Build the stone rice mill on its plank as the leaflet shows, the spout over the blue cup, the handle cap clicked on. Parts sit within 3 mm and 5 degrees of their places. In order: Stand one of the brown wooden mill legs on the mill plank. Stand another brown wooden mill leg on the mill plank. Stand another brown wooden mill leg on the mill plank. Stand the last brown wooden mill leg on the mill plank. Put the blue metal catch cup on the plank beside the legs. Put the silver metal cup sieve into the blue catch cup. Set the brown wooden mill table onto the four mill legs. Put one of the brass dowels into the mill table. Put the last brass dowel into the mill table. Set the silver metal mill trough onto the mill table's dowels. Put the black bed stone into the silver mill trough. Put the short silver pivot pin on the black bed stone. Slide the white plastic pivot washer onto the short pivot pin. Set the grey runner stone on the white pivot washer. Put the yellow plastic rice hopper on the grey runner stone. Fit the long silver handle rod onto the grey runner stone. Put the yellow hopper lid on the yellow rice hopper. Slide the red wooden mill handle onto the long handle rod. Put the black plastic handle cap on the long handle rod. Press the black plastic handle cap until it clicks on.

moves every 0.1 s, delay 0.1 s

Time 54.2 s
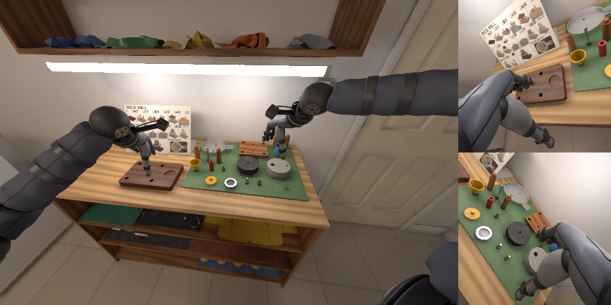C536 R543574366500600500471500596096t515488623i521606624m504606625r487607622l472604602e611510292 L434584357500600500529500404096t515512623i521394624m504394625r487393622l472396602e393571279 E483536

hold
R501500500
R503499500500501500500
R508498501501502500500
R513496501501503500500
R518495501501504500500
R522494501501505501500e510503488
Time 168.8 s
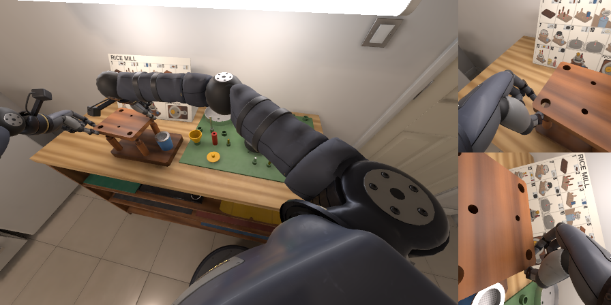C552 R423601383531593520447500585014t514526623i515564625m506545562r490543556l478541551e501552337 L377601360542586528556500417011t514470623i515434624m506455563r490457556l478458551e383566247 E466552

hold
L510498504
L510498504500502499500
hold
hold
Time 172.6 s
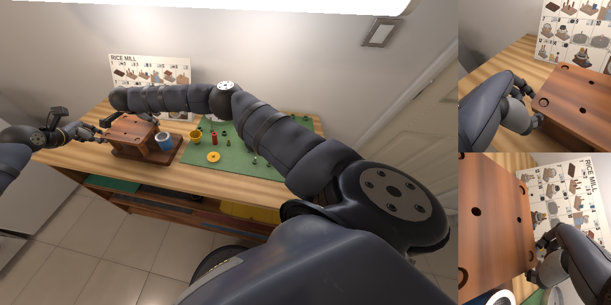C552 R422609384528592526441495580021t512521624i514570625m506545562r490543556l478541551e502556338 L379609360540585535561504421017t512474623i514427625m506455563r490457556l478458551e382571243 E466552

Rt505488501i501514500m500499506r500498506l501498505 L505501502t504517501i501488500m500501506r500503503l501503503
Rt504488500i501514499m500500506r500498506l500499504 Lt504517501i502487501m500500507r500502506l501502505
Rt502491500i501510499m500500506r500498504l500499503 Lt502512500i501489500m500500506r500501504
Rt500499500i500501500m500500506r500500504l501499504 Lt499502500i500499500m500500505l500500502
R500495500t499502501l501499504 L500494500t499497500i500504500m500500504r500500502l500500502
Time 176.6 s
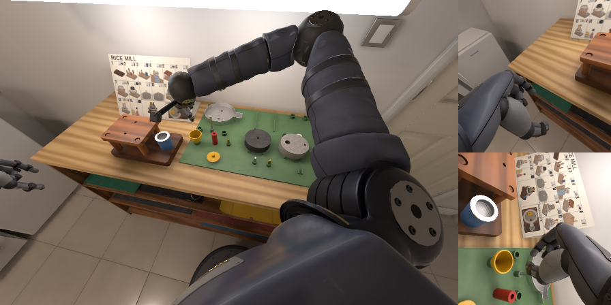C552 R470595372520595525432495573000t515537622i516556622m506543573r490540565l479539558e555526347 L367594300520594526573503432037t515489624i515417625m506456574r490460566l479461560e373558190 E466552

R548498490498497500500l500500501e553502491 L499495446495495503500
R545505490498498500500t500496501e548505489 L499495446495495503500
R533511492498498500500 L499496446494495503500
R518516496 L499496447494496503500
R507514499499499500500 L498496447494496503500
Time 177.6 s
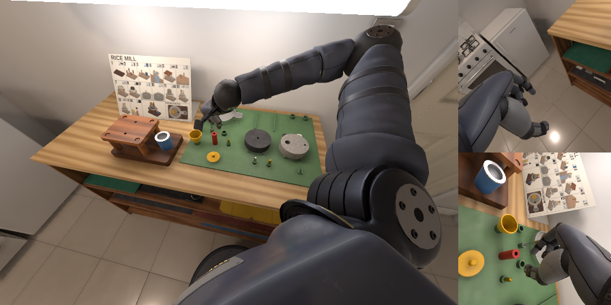C552 R490600367518596523428497569011t515528624i515565626m506544574r490540566l479539560e577531343 L364589239504600508585501447037t515489624i515417625m506456574r490460566l479461560e399545144 E466552

L499497450494495502500e540492472
L499496453494496502500
L499497461495497502500
R500500500 L499498471497497501500
L500499483498498500500
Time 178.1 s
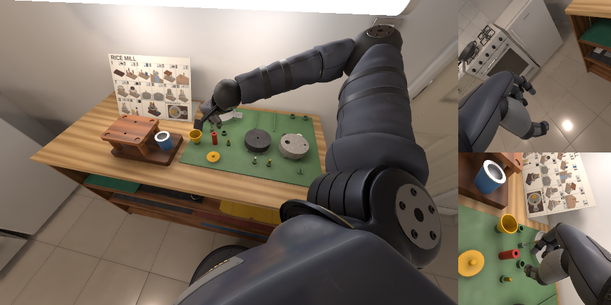C552 R490599367518596523428497569011t515528624i515565626m506544574r490540566l479539560e577531343 L364588219500600501588500452037t515489624i515417625m506456574r490460566l479461560e418540133 E466552

hold
L500500499
hold
hold
hold
B500500502
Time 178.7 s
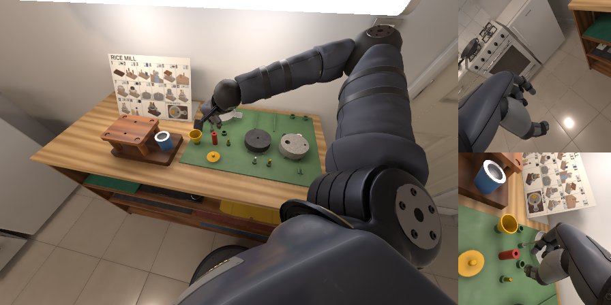C552 R490599367518596523428497569011t515528624i515565626m506544574r490540566l479539560e577531343 L364588217500600500588500453037t515489624i515417625m506456574r490460566l479461560e420540132 E466552

B500500508
B500500519
L499500499 B500500531
R499499499 B500500543
L500500498 B500500553
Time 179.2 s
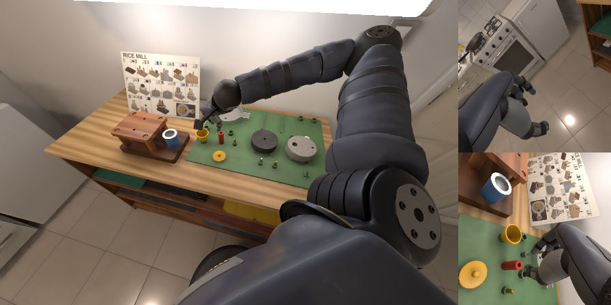C552 R490599367518596523428497569011t515528624i515565626m506544574r490540566l479539560e577531343 L364588217500600500588500453037t515489624i515417625m506456574r490460566l479461560e420540132 E466552

R498500500 B500500562
R499500500 L500500499 B500500568
B500500574
B500500578
B500500580
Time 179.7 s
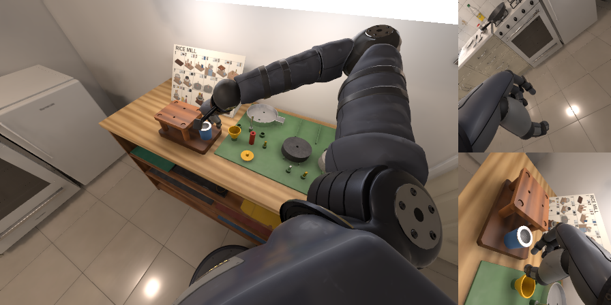C552 R490599367518596523428497569011t515528624i515565626m506544574r490540566l479539560e580531341 L364588216500600500588500453037t515489624i515417625m506456574r490460566l479461560e418540134 E466552

B500500579
R500500500 B500500577
R500500500 B500500573
B500500567
B500500559
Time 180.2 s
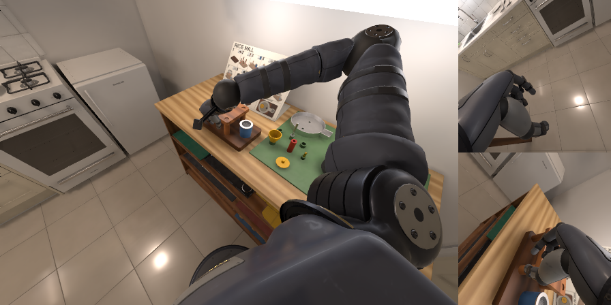C552 R489599367518596523428497569011t515528624i515565626m506544574r490540566l479539560e577531343 L364588216500600500588500453037t515489624i515417625m506456574r490460566l479461560e420540132 E466552

B500500551
R501500500 B500500541
B500500530
L501500501 B500500517
R502500501 L501500502 B502500506
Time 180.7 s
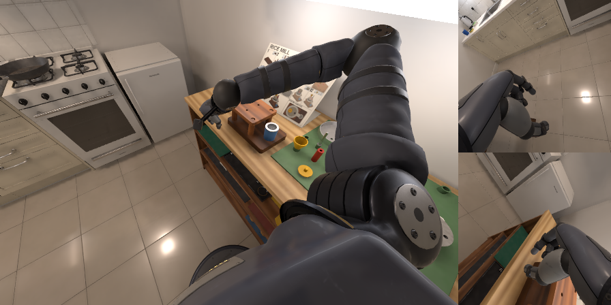C552 R490599367518596523428497570011t515528624i515565626m506544574r490540566l479539560e577531343 L364588217500600500588500453037t515489624i515417625m506456574r490460566l479461560e420540132 E466552

B509500500
B521500499
B535500499
B547500499
B556500499
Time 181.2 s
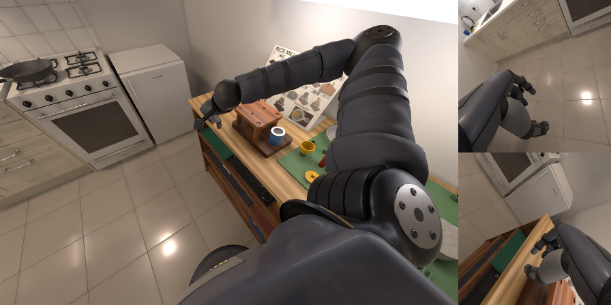C552 R490599367517596523428496569011t515528624i515565626m506544574r490540566l479539560e577531344 L364588217500600501588500453037t515489624i515417625m506456574r490460566l479461560e420540133 E466552

B561500499
B563500499
L500499500 B562500500
B558500500
B550500500
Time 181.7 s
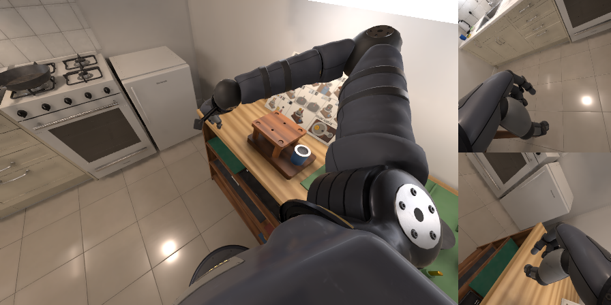C552 R490600367518596523428497569011t515528624i515565626m506544574r490540566l479539560e577531343 L364588217500600500588500453037t515489624i515417625m506456574r490460566l479461560e420540132 E466552

B540500499
B527500500
B513500500
B503500497
B500500489
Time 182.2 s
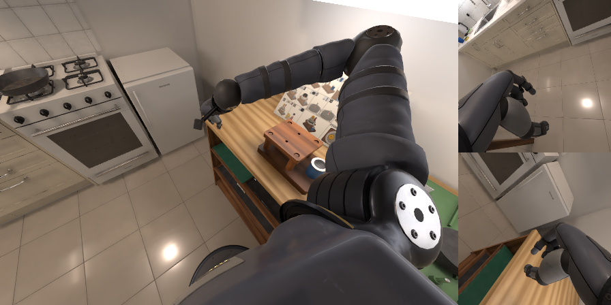C552 R490600367518596523428497570011t515528624i515565626m506544574r490540566l479539560e577531342 L364588217501600500588499453037t515489624i515417625m506456574r490460566l479461560e420540132 E466552

B500500479
R501501501 B500500468
B500500459
L501500502 B500500451
B500500443
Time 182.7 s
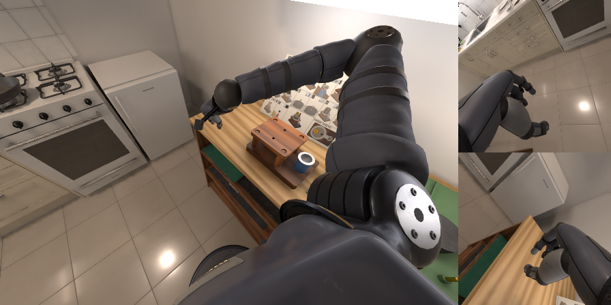C552 R490599367518596523428497569011t515528624i515565626m506544574r490540566l479539560e575531344 L364588217500600500588500453037t515489624i515417625m506456574r490460566l479461560e422540130 E466552

R501499500 B499500436
R501500501 B500500430
L500500501 B500500426
B500500422
B500500419
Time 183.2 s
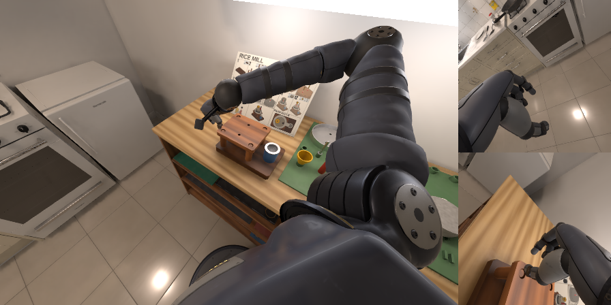C552 R490599367518596523428497569011t515528624i515565626m506544574r490540566l479539560e578531343 L364588217500600500588500453037t515489624i515417625m506456574r490460566l479461560e419540132 E466552

B500500418
B500500418
B500500419
B500500422
B500500426
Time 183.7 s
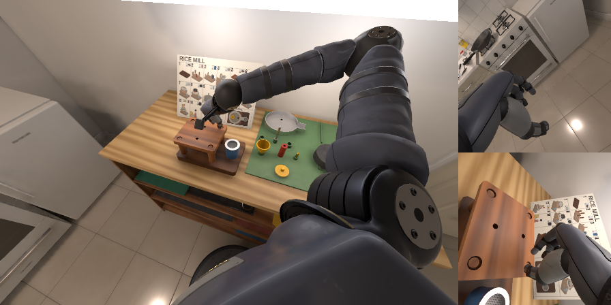C552 R490599367518596523428497569011t515528624i515565626m506544574r490540566l479539560e578531343 L364588217500600500588500453037t515489624i515417625m506456574r490460566l479461560e419540132 E466552

B500500431
B500500437
B500500445
B500500453
L500500499 B500500461
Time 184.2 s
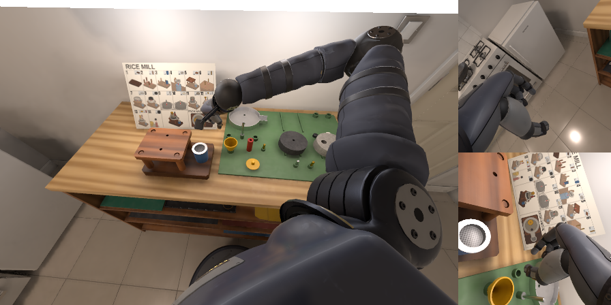C552 R490599367518596523428497569011t515528624i515565626m506544574r490540566l479539560e578531343 L364588217500600500588500453037t515489624i515417625m506456574r490460566l479461560e419540132 E466552

R499500499 B500500470
L500500499 B500500481
B500500491
R498499500 L499500498
hold
